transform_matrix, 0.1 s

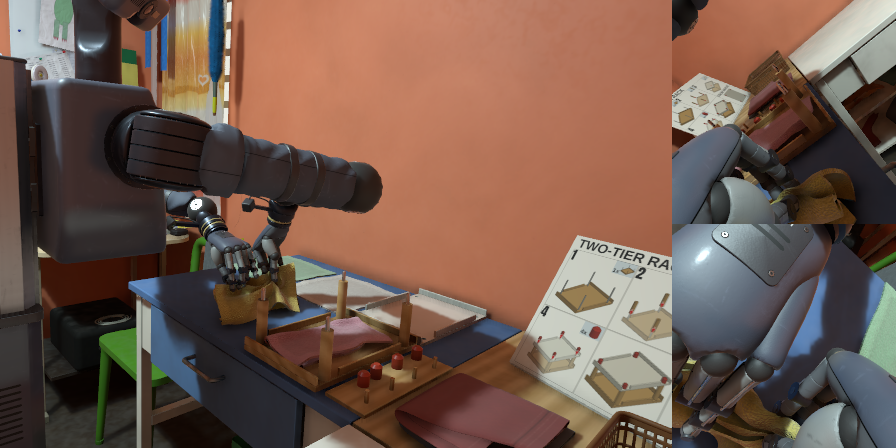R 457 39 79, 0 -36 -93, 1 93 -36, 2, tips 15 30 124, 21 48 125, 3 46 125, -13 47 122, -27 49 109. L 348 39 79, 0 -36 -93, 1 93 -36, 1, tips 16 -44 121, 22 -60 127, 4 -60 126, -12 -51 122, -28 -87 110. Base. Camera -247 -877 432, 70 69 -18, 71 -70 7
right matrix: -1.000 0.009 0.000 0.457 0.008 0.935 -0.355 0.039 -0.004 -0.355 -0.935 0.079; gripper: 0.002; thumb: 0.015 0.030 0.124; index: 0.021 0.048 0.125; middle: 0.003 0.046 0.125; ring: -0.013 0.047 0.122; little: -0.027 0.049 0.109
left matrix: -1.000 0.009 0.004 0.348 0.007 0.934 -0.358 0.039 -0.007 -0.358 -0.934 0.079; gripper: 0.001; thumb: 0.016 -0.044 0.121; index: 0.022 -0.060 0.127; middle: 0.004 -0.060 0.126; ring: -0.012 -0.051 0.122; little: -0.028 -0.087 0.110
base: 0.000 0.000 0.000

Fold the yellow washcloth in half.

right matrix: -1.000 0.008 -0.001 0.457 0.008 0.923 -0.386 0.053 -0.002 -0.386 -0.923 0.073; gripper: 0.000; thumb: 0.020 0.069 0.104; index: 0.018 0.025 0.113; middle: 0.005 0.036 0.119; little: -0.027 0.048 0.109
left matrix: -1.000 0.008 0.003 0.348 0.006 0.922 -0.387 0.053 -0.006 -0.387 -0.922 0.072; gripper: 0.000; thumb: 0.020 -0.074 0.104; index: 0.019 -0.030 0.114; middle: 0.004 -0.048 0.120; ring: -0.012 -0.049 0.121
